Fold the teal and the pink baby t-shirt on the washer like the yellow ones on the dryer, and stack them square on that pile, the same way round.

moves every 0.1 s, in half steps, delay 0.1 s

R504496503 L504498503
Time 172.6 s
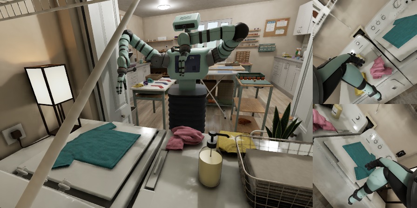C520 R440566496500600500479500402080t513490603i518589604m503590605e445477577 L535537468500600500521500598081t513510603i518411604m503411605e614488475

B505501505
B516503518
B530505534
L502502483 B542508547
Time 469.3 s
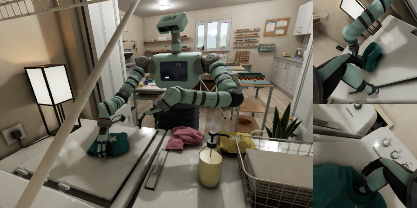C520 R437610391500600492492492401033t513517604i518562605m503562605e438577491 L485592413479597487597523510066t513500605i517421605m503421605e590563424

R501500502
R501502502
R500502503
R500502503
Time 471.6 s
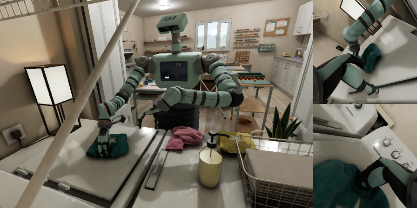C520 R437611391500600492492492401003t512530605i518544606m503548606e438577491 L485592413479597487597523510066t513500605i517421605m503421605e590563424

Rt500507499m500494499
Rt500502499m500494500
Rm500493499
Rt501508498i499497499m500497498
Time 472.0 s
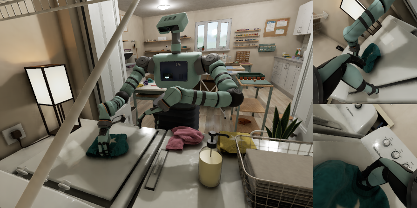C520 R437611391500600492492492401000t512531606i518542605m503544607e438577491 L485592413479597487597523510066t513500605i517421605m503421605e590563424

Rt502518494i499492497m501496496
R500502503t503526490i498487494m501494495
Rt504527488i498484492m501492495
Rt504527488
Rt504526488
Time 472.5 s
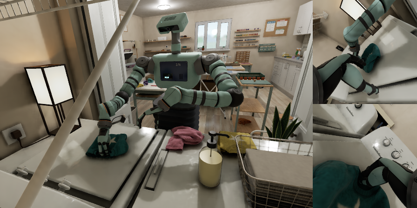C520 R437611391500600492492492401000t511534605i517542605m504544606e438577491 L485592413479597487597523510066t513500605i517421605m503421605e590563424

hold
hold
hold
hold
hold
R501502502
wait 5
R498500501
hold
hold
R501500502
hold
hold
R499488498
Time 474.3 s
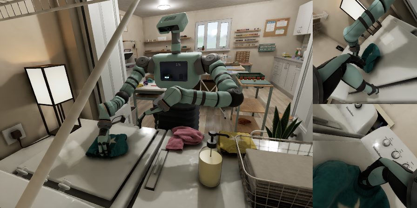C520 R437611391500600492492492401000t511534605i517542605m504544606e439577491 L485592413479597487597523510066t513500605i517421605m503421605e590563424

R497480497500502500500
R496472498498504501500
R496464498
R494458499497502503500 L503496503
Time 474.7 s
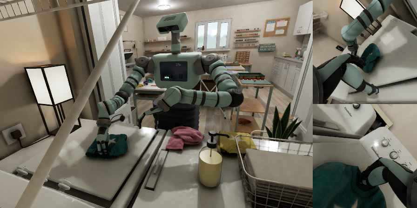C520 R436608390499600492491492401000t511534605i517542605m504544605e438576490 L485592413479597487597523510066t513500605i517421605m503421605e590563424

R494454502497504503500
R495454504497504503500
R495454507496502501500
R497456512496502501500
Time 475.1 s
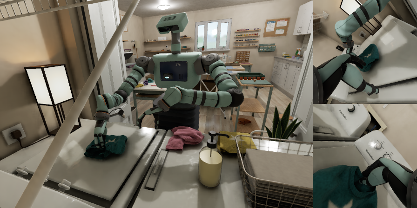C520 R435599390497599490489490401000t511534605i517542605m504544605e437574489 L485592413479597487597523510066t513500605i517421605m503421605e590563424

R498458517496504501500
R498460520
R498464520497502500500
R499470518497502500500
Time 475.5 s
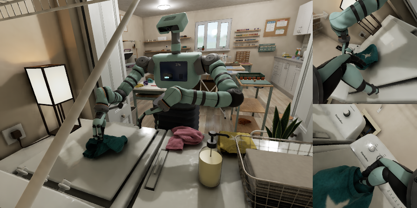C520 R434590393497599487487487402000t511534605i517542605m504544605e434574491 L485592413479597487597523510066t513500605i517421605m503421605e590563424

R500478516497502500500
R500486510
hold
hold
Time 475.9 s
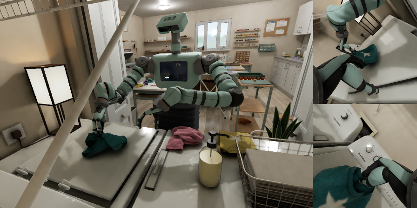C520 R434586395497599485485485402000t511534605i517542605m504544605e433574493 L485592413479597487597523510066t513500605i517421605m503421605e590563424

hold
R503486510
R503474520498500501500
R505466529496500501500
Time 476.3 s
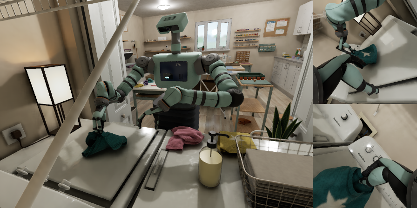C520 R434584397497599485485485402000t511534605i517542605m504544605e433574493 L485592413479597487597523510066t513500605i517421605m503421605e590563424

R506464536496502501500
R507466543496502501500
R508470548496502501500
R507476551496502501500
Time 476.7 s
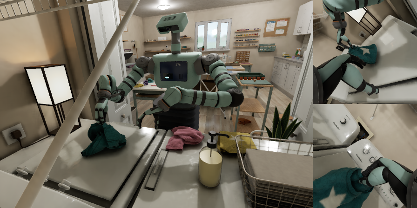C520 R435577405495598481485481403000t511534605i517542605m504544605e430576497 L485592413479597487597523510066t513500605i517421605m503421605e590563424

R510482554496500501500
R510486554497500500500
R507488551497502500500
R507492543497502500500
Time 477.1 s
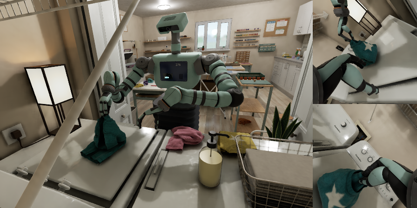C520 R436574416495597478484477404000t511534605i517542605m504544605e428580505 L485592413479597487597523510066t513500605i517421605m503421605e590563424

R508496535
R505498519
R502498506500500500500
R501496502
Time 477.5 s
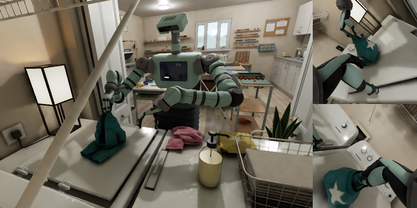C520 R437574421495597477483476404000t511534605i517542605m504544605e427582510 L485592413479597487597523510066t513500605i517421605m503421605e590563424

hold
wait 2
B497500500
B487500500
B474500500
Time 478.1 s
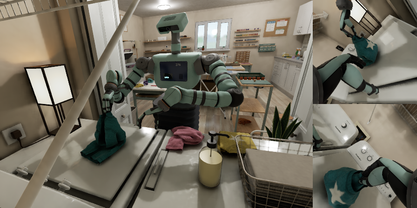C520 R437574422495597477483476404000t511534605i517542605m504544605e427582510 L485592413479597487597523510066t513500605i517421605m503421605e590563424

L507492512499500498500 B467500500
B471500500
B485500500
hold
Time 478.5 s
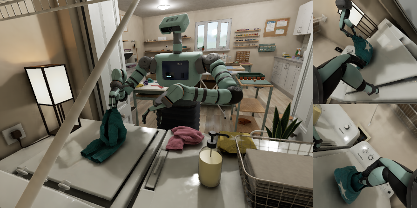C520 R443573435494597476483475405000t511534605i517542605m504544605e431582522 L491591426479597486597522510066t513500605i517421605m503421605e595563435

hold
L491508479
hold
hold
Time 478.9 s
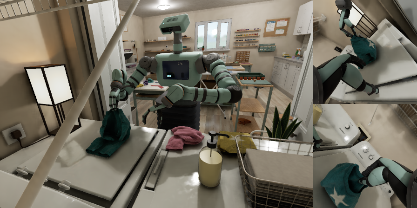C520 R442575432495597477483477404000t511534605i517542605m504544605e432582522 L490593424480597488597521510066t513500605i517421605m503421605e594563436

hold
hold
hold
hold
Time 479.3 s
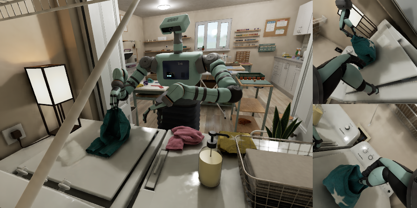C520 R443573435495597476483476404000t511534605i517542605m504544605e432582522 L491591426479597487597522510066t513500605i517421605m503421605e595563436

hold
hold
hold
hold
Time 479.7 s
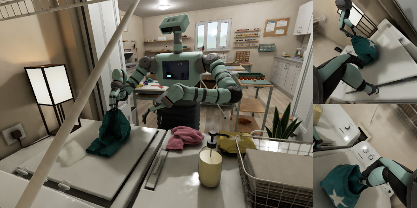C520 R442574433495597477483476404000t511534605i517542605m504544605e432582522 L490592425480597487597522510066t513500605i517421605m503421605e595563436

hold
hold
hold
hold
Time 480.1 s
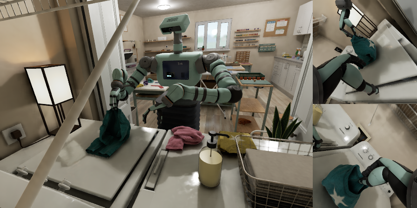C520 R442574434495597477483476404000t511534605i517542605m504544605e432582522 L490592426480597487597522510066t513500605i517421605m503421605e595563436

hold
R504500512498502501500
R508504522496504501500
R508508527496504501500
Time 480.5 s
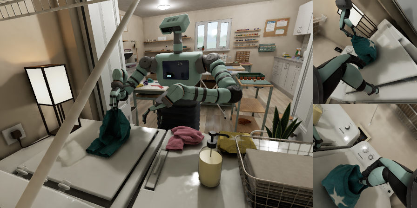C520 R442574434494597476483476405000t511534605i517542605m504544605e432582523 L490592425480597487597522510066t513500605i517421605m503421605e595563436

R510512528496504501500
R511516532494506502500
R512518534494508502500
R513522536493508501500
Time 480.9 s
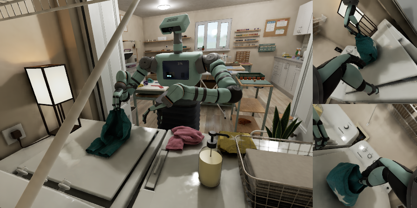C520 R444577440492596473479472406000t511534605i517542605m504544605e433587530 L490592425480597487597522510066t513500605i517421605m503421605e595563436

R513526538493508501500
R513530538493506501500
R512532537491506502500
R510536535491506502500
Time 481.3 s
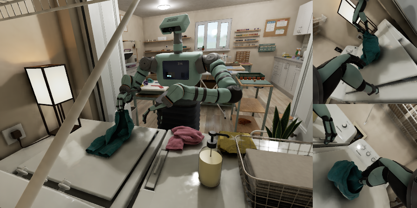C520 R447583448490594468474466409000t511534605i517542605m504544605e437593540 L490592425480597487597522510066t513500605i517421605m503421605e595563436

R512538534491504502500
R512538531491504502500
R512540531493504501500
R511538530493502501500
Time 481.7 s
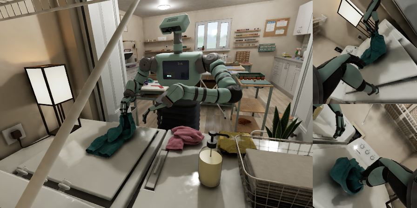C520 R449592455487592462471460413000t511534605i517542605m504544605e442597554 L490592425480597487597522510066t513500605i517421605m503421605e595563436

R510536528494502502500
R508534527496502501500
R509530524496500501500
R508526519496500501500
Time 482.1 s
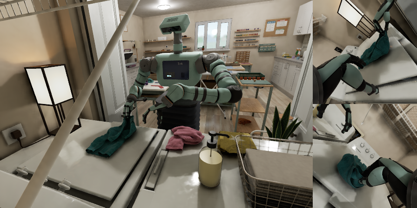C520 R450600461486590458470456416000t511534605i517542605m504544605e447598566 L490592426480597487597522510066t513500605i517421605m503421605e594563436

R505520516
R503510510498500501500
hold
hold
